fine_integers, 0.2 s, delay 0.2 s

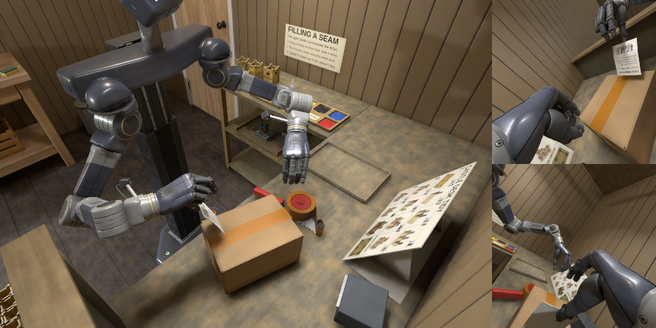R 430 -194 316, 27 68 -68, 28 62 73, 56, tips 15 -11 123, 24 59 126, 6 62 125, -10 40 66, -21 39 59. L 537 30 261, 19 -33 -93, -46 80 -37, 20, tips 15 -26 125, 21 -58 126, 4 -63 125, -12 -63 122, -28 -90 109. Base. Camera 834 -491 862, -49 55 -67, 77 64 -3
43006,-19423,31593,5654,27060,11916,5635,1517,-1071,12345,2394,5890,12585,611,6239,12546,-961,3992,6599,-2146,3879,5938,53681,2984,26098,-7760,28907,-5624,1964,1532,-2593,12473,2094,-5844,12584,386,-6270,12536,-1202,-6268,12163,-2778,-9011,10893,0,0,0

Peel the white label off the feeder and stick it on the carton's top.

44967,-15277,31288,5845,27263,11163,4848,1513,-1146,12304,2398,5066,12542,611,5436,12551,-965,3987,6594,-2126,3873,5939,53704,3098,25029,-7757,28914,-5621,474,1540,-3392,12473,2094,-5058,12588,386,-5467,12542,-1273,-5477,12169,-2757,-9019,10900,0,12,2
